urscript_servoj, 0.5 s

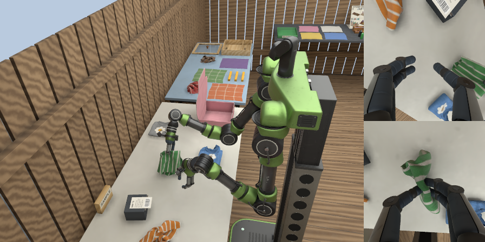R joints -5 26 92 46 -101 109, 624 -85 166, 12 9 -99, 0 -100 -9, 0, tips 0 -7 142, 12 7 144, -12 9 145. L joints -5 -9 137 22 -75 144, 481 152 187, 34 0 -94, 71 -65 26, 36, tips 0 27 145, 12 -26 146, -12 -26 146. Torso joints 635. Base. Camera 152 1161 1299, 24 -79 -56, -97 -24 -7
servoj([-0.0864, 0.4473, 1.6076, 0.7961, -1.7619, 1.8958]) # right
rq_move(255) # right
set_thumb([0.000, -0.007, 0.142]) # right
set_index([0.012, 0.007, 0.144]) # right
set_middle([-0.012, 0.009, 0.145]) # right
servoj([-0.0804, -0.1600, 2.3837, 0.3839, -1.3041, 2.5098]) # left
rq_move(183) # left
set_thumb([0.000, 0.027, 0.145]) # left
set_index([0.012, -0.026, 0.146]) # left
set_middle([-0.012, -0.026, 0.146]) # left
set_torso([0.635])
set_base([0.000, 0.000, 0.0000])

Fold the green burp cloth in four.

servoj([0.0512, 0.4147, 1.5283, 0.9573, -1.7528, 1.7726]) # right
set_thumb([0.000, 0.009, 0.133]) # right
set_index([0.012, -0.007, 0.138]) # right
set_middle([-0.012, -0.007, 0.138]) # right
rq_move(182) # left
set_thumb([0.000, 0.028, 0.145]) # left
set_base([0.000, 0.000, 0.0001])
